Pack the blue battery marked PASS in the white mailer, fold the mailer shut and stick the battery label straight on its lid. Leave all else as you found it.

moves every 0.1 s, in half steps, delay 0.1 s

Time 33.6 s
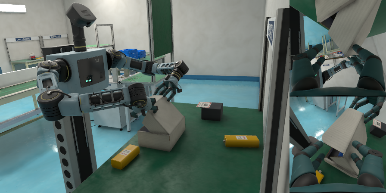C517 R487587499505559581600500494069t519457631i519542631m481544631r481457631e408559447 L510587544439559447565500424070t519544631i519457631m481457631r481541631e500565636

R532488548483586561500 L478488444557414522500
R539528544473578507500 L488528441522422484500
R519546529466542459500m500499500 L487546464488458447500r500501500
R496546514461504433500e441502478 L485546493471496430500
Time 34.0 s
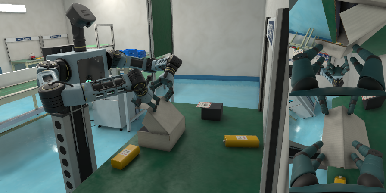C517 R493589506526571565586514451069t519457631i519542631m481544631r481457631e406554445 L508589535463571439591514461071t519543631i519457631m481457631r481542631e499562639

R488540502463486439500 L489542506474514433500
R497540497471488455500 L501540504482512449500i500501500
R510544492482496472500m500499500 L513544495491504467500t500499499
R518550490487500481500r500501501 L519550493493500479500
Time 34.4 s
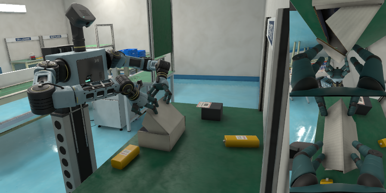C517 R493596506544571555588479457069t519457631i519542631m481543631r481457631e400555443 L508596536483572432587479456070t519543631i519456631m481457631r481542631e495562646

R518552490490500482500 L516554492492500484500
R511554494492498484500 L511554496490502484500
R500548500495498485500 L500548500493504486500t500500501
R489538504 L489538506
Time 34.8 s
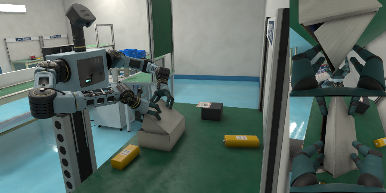C517 R495605505550570551586469459069t519457631i519542631m481544631r481456631e399559443 L510604534489569429584469456071t518543630i519456631m481457631r481542631e494565647

R484526508505500507500 L484524508503500508500i500502500
R478516510512502523500r500503500 L478514510511498524500
R467506516520502533500 L467506516515496535500t501497500i500503500
R452500521523502534500m500495501 L455502522516498539500i500505500m500505500r500496500
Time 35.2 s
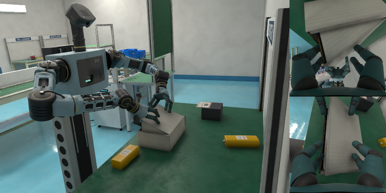C517 R492608506545571555588478457069t519457631i519542631m481547631r481456631e399560444 L507608536483571431587478456074t518546631i519456631m481457631r481542631e493565647

R445506526520500531500 L446508528515498535500t500492500i500510500m500510500r500490500
R448516527514500527500m500494501r500500499e496502499 L445516526512500528500t500497500i500499500m500499500r500501500
R462520520509500520500m500495500e503500501 L460520518509500520500
R479518512508502516500r500499500 L476518511508500516500
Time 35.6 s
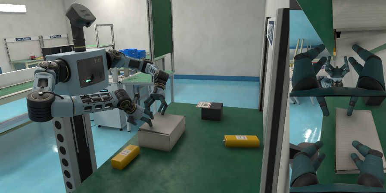C517 R484610510533572561589496455069t519457631i519542631m481543631r481458631e397561443 L498610540472572436590496456067t518543631i519460631m481460631r481540631e492565649

R489512506 L491512503m500497500
L494506502
R496502501m500498500 L496502501
Rm500498500
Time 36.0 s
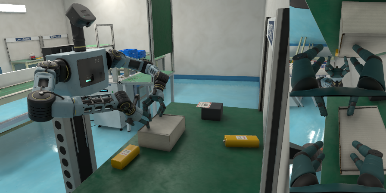C517 R483611511531572562589501455069t519457631i519542631m481543631r481457631e397561444 L497611541469572438590501456070t518544631i519457631m481457631r481543631e492565648

hold
Lt501498501
R498494501 L500486500t500487500i500512500m500512500r500488500
R498482501 L503456501502498499500
R497468499 L520432510507496491500t500488500i500512500m500512500r500488500
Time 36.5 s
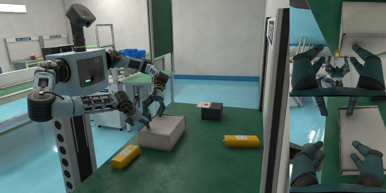C517 R483611511531572562589501455069t519457631i519542631m481541631r481457631e397560443 L498609541469572438590501456055t518535631i519464631m481464631r481536631e493565649

R495456498m500501500 L549426530519492474500t500488500i500512500m500512500r500488500
R488452491m500502500 L578442547527486461500t500498500i500504500m500504500r500496500
R479454482 L597462559530484451500t500490497i500516496m500516496r500484496
R471460472 L606482565529482450500t500495500i500505500m500505500r500495500
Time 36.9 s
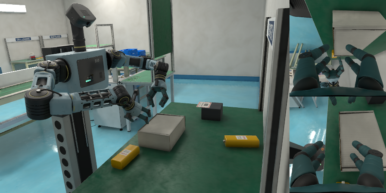C517 R481603510531572562589501455069t519457631i519542631m481542631r481457631e395558442 L509599548487583446592490461036t518527631i519474631m481474631r481526631e494558650

R464468464 L609494570526484448500t500496500i500504500m500504500r500496500
R461472461 L608504572524484449500t500498500i500505499m500505499r500495499
R458476460 L607508575522486448500t500489497i500519494m500519494r500481494
R458480458 L606514577518486449500t500497499i500504499m500504499r500496499
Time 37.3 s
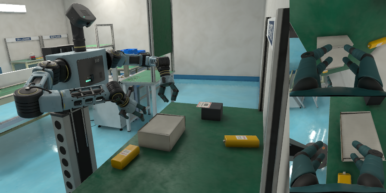C517 R475598503531572562589501455069t519457631i519542631m481542631r481457631e387555440 L528599560517590459589468467020t518520630i519483629m481483629r481516629e492554654

R458484458 L604518578514488450500t500502501i500494502m500495502r500506502
R458486458 L603520580513490453500
R458486458 L601522581511490454500
R458486458 L601524583509492454500i500497501
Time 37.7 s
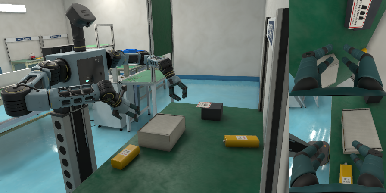C517 R468596496531572562589501454069t519457631i519542631m481542631r481457631e377553440 L546602573543584468579448469026t518521631i519479631m481480631r481521631e488551659

R457488456 L600526584506494456500r500501500
R464490464 L580522571504496463500m500499500
L548514545
hold
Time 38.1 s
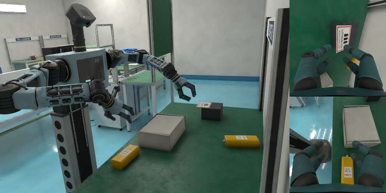C517 R462594489531572562589501455069t519457631i519542631m481542631r481457631e370550440 L561606585561574471567433470027t518522631i519478631m481478631r481522631e484549662

hold
hold
hold
L502512499
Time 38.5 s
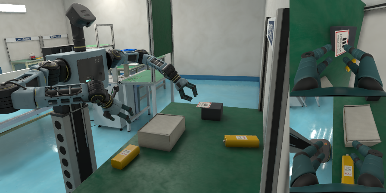C517 R462594489531572563589501455069t519457631i519542631m481542631r481457631e370550440 L562606585562573472567432470027t518522631i519478631m481478631r481522631e484549662

L508526497
L514536493
L518536490
L521532488
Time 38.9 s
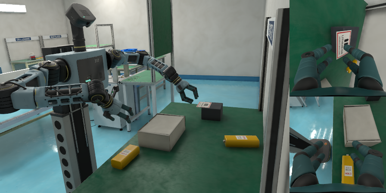C517 R462594489531572563589501455069t519457631i519542631m481542631r481457631e370550440 L564611584562573471567432470027t518522631i519478631m481478631r481522631e486552660

L526526489e519524476
L529520486e522520473
L531514485
L523506488
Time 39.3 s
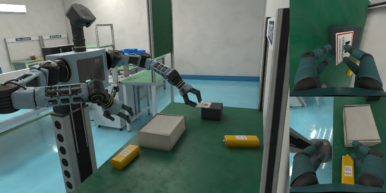C517 R462594489531572563589501455069t519457631i519542631m481542631r481457631e370550440 L569616582562573471567432470027t518522631i519478631m481478631r481522631e489556656

hold
hold
L499498503
hold
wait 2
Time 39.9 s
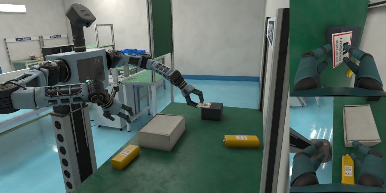C517 R462594489531572563589501455069t519457631i519542631m481542631r481457631e370550440 L571616581562573472567432470027t518522631i519478631m481478631r481522631e490556655

Lt500496500i500505500m500505500r500495500
hold
Li500505500m500505500
Lt500496500i500505500m500505500r500495500
Lt500496500i500505500m500505500r500495500
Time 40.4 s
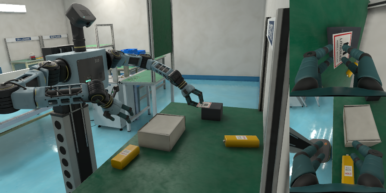C517 R462594489531572563589501455069t519457631i519542631m481542631r481457631e370550440 L571616581562573472567432470017t518517631i519483631m481483631r481517631e490556655

Lt500496500i500505500m500505500
Lt500496500i500505500m500505500r500495500
Lt500496500i500505500m500505500r500495500
Lt500496500i500505500m500505500r500495500
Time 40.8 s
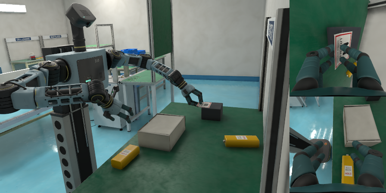C517 R462594489531572563589501455069t519457631i519542631m481542631r481457631e370550440 L571616581562573472567432470007t518512631i519489631m481489631r481511631e490556655

Lt500496500i500505500m500505500r500495500
Lt500496500i500505500m500505500r500495500
Lt500496500i500504500m500504500r500498500
Lt500498501i500501500m500500499r500501500
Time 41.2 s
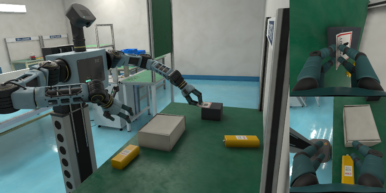C517 R462594489531572563589501455069t519457631i519542631m481542631r481457631e370550440 L571616581562573472567432470000t518508631i519493632m481493632r481508632e490556655

Lt500493496i500513493m500513493r500486493
Lt500485491i500526484m500525484r500473484
Lt500478486i500534475m500533476r500465475
Lt500479487i500531477m500531478r500467476
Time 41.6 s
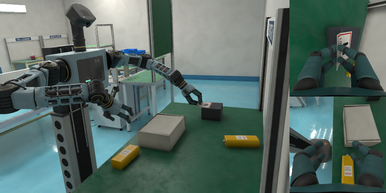C517 R462594489531572563589501455069t519457631i519542631m481542631r481457631e370550440 L571616581562573471566432470000t518506630i519496630m481496630r481506631e490556655

hold
Lt500480488
L494498500511500496500
L493494498528500488500
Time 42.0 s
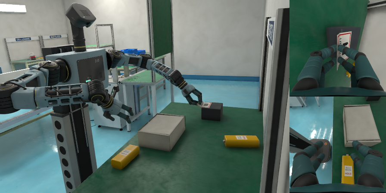C517 R462594489531572563589501455069t519457631i519542631m481542631r481457631e370550440 L571616581562573472566432469000t518506629i519496630m481496630r481506630e490557655

L495488498524500489500
L496486501498500501500
L495484504480500509500t500483490i500533475m500529480r500467477
L491480505
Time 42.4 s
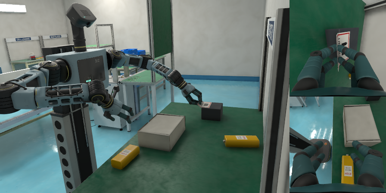C517 R462594489531572563589502455069t519457631i519542631m481542631r481457631e370550440 L571615581563573475565432467000t518504629i519495631m481496630r481506630e490557655

L491484503491500503500
R497500499 L496492501
hold
L500498500
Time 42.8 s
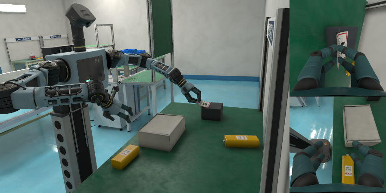C517 R462594489531572563589501455069t519457631i519542631m481542631r481457631e370550440 L571613582562573472566432469000t518505629i519495631m481496630r481506630e490555656

hold
hold
L491468503t500487492i500528480m500525483r500472482
L484438503t500489495i500525484m500521487r500476486
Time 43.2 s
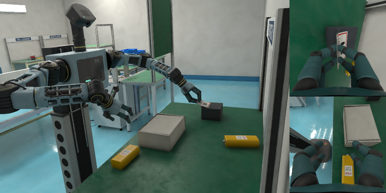C517 R462594489531572563589501455069t519457631i519542631m481542631r481457631e370550440 L570612582562573472566432469000t518505629i519495631m481496630r481506630e489555656

L471416489501500502500t500491496i500522486m500519489r500479488
L455414469501500504500t500492497i500520488m500516491r500480490
L436430440502500506500t500493497i500518489m500515492r500482491
L421448415502500506500t500493497i500517490m500514493r500483491
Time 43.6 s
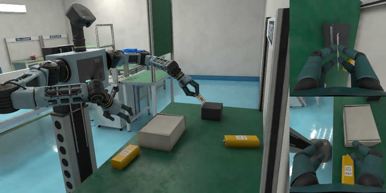C517 R462594489531572563589501455069t519457631i519542631m481542631r481457631e370550440 L564598578561574472567433469000t519506629i519495631m481496630r481507631e489552657

L411466398503502508500t500494497m500513493
L406478391503502508500i500516491r500484492
L404484390503502508500t500494498e546534426
L403490392503502508500t500494498m500512494r500485492
